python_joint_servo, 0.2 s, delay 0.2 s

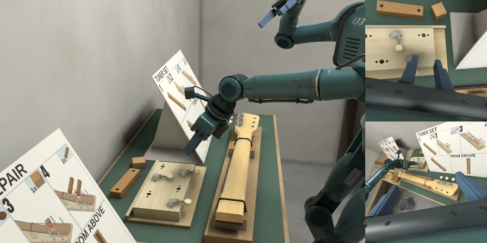R joints 69 39 -25 140 -102 89 66, 366 -75 394, 56 66 -50, 51 -75 -43, 110. L joints 84 69 -95 92 -98 47 11, 566 383 106, 52 -14 -84, -26 -97 1, 31. Torso joints 438. Base. Camera 418 1306 533, 17 -92 -35, -98 -18 -1
right.servo_j([1.207, 0.689, -0.445, 2.439, -1.780, 1.549, 1.146])
right.gripper.move(0.110)
left.servo_j([1.462, 1.205, -1.655, 1.605, -1.718, 0.821, 0.195])
left.gripper.move(0.031)
torso.move(0.438)
base.move(0.000, 0.000, 0.000)

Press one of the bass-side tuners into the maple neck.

left.servo_j([1.420, 1.157, -1.674, 1.544, -1.915, 0.809, 0.537])
